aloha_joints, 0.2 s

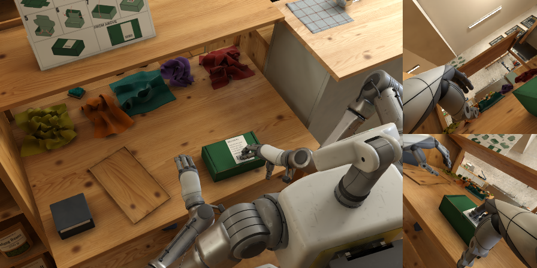R joints 72 40 -127 122 -23 -61 128, 455 -9 66, 16 23 -96, 82 51 26, 104, tips 9 -10 133, 25 110 136, 7 115 134, -12 113 131. L joints -8 51 -40 135 115 56 -88, 487 258 131, 85 2 -53, -53 -1 -85, 45, tips 14 -20 134, 25 -81 135, 6 -82 135, -11 -82 131. Torso joints 803. Base. Camera -277 500 1433, 55 -21 -81, -29 -95 5
[-0.144, 0.897, -0.697, 2.362, 2.007, 0.972, -1.533, 0.43, 0.014, -0.020, 0.134, 0.025, -0.081, 0.135, 0.006, -0.082, 0.135, -0.011, -0.082, 0.131, 1.262, 0.691, -2.212, 2.127, -0.402, -1.057, 2.227, 1.00, 0.009, -0.010, 0.133, 0.025, 0.110, 0.136, 0.007, 0.115, 0.134, -0.012, 0.113, 0.131, 0.803, 0.000, 0.000, 0.000]

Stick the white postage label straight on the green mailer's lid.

[-0.145, 0.896, -0.698, 2.363, 2.006, 0.975, -1.536, 0.43, 0.013, -0.020, 0.134, 0.025, -0.081, 0.135, 0.006, -0.082, 0.135, -0.011, -0.082, 0.131, 1.284, 0.701, -2.206, 2.150, -0.367, -1.047, 2.214, 1.00, 0.009, -0.010, 0.133, 0.024, 0.112, 0.135, 0.006, 0.112, 0.135, -0.011, 0.113, 0.131, 0.802, 0.000, 0.000, 0.000]
